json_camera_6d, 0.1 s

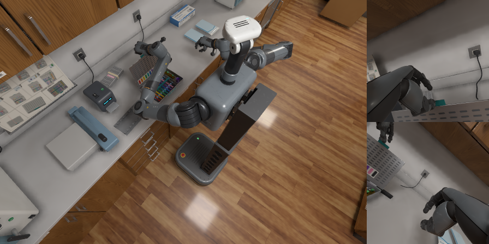R 113 -538 1325, -36 15 92, -67 -73 -14, 6, tips 17 30 123, 25 63 125, 6 44 75, -13 41 66. L -269 -459 1178, -23 2 97, 89 41 20, 11, tips 17 -27 123, 25 -65 125, 6 -44 75, -13 -40 67. Base. Camera 1121, 4 -44 -90
{"right": {"position": [0.113, -0.538, 1.325], "rotation": [-0.649, 0.668, -0.364, -0.670, -0.729, -0.144], "gripper": 0.006, "thumb": [0.017, 0.030, 0.123], "index": [0.025, 0.063, 0.125], "middle": [0.006, 0.044, 0.075], "ring": [-0.013, 0.041, 0.066]}, "left": {"position": [-0.269, -0.459, 1.178], "rotation": [0.395, -0.912, 0.111, 0.890, 0.409, 0.202], "gripper": 0.011, "thumb": [0.017, -0.027, 0.123], "index": [0.025, -0.065, 0.125], "middle": [0.006, -0.044, 0.075], "ring": [-0.013, -0.040, 0.067]}, "base": [0.000, 0.000, 0.000]}

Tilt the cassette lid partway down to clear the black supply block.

{"right": {"position": [0.113, -0.538, 1.325], "rotation": [-0.650, 0.668, -0.362, -0.669, -0.729, -0.144], "gripper": 0.006, "thumb": [0.017, 0.031, 0.123], "index": [0.025, 0.063, 0.124], "middle": [0.006, 0.044, 0.075], "ring": [-0.013, 0.041, 0.066]}, "left": {"position": [-0.266, -0.450, 1.191], "rotation": [0.392, -0.913, 0.108, 0.892, 0.407, 0.197], "gripper": 0.010, "thumb": [0.017, -0.029, 0.123], "index": [0.025, -0.065, 0.125], "middle": [0.006, -0.044, 0.076], "ring": [-0.013, -0.040, 0.067]}, "base": [0.000, 0.000, 0.000]}
